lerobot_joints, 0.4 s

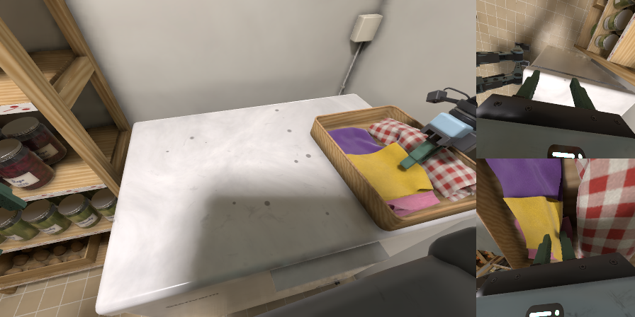R joints 105 93 -73 102 111 -88 6, 393 -499 47, 0 33 -94, 4 -94 -33, 19. L joints 137 61 -85 126 -72 101 -23, 398 262 142, 0 0 -100, 100 -1 0, 60. Torso joints 348. Base. Camera 210 -21 397, 65 -18 -74, -26 -96 0
{"right_j1.pos": 105.5, "right_j2.pos": 93.5, "right_j3.pos": -72.8, "right_j4.pos": 102.1, "right_j5.pos": 110.6, "right_j6.pos": -88.3, "right_j7.pos": 6.4, "right_grip.pos": 17, "left_j1.pos": 137.2, "left_j2.pos": 60.6, "left_j3.pos": -84.8, "left_j4.pos": 125.8, "left_j5.pos": -72.3, "left_j6.pos": 100.8, "left_j7.pos": -23.1, "left_grip.pos": 55, "t1.pos": 348.0, "forward.pos": 0.0, "left.pos": 0.0, "turn_left.pos": 0.0}

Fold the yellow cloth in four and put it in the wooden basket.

{"right_j1.pos": 106.6, "right_j2.pos": 93.1, "right_j3.pos": -70.5, "right_j4.pos": 102.3, "right_j5.pos": 107.6, "right_j6.pos": -92.2, "right_j7.pos": 8.0, "right_grip.pos": 20, "left_j1.pos": 137.2, "left_j2.pos": 60.6, "left_j3.pos": -84.8, "left_j4.pos": 125.7, "left_j5.pos": -72.3, "left_j6.pos": 100.8, "left_j7.pos": -23.1, "left_grip.pos": 55, "t1.pos": 348.0, "forward.pos": 0.0, "left.pos": -0.1, "turn_left.pos": 0.0}
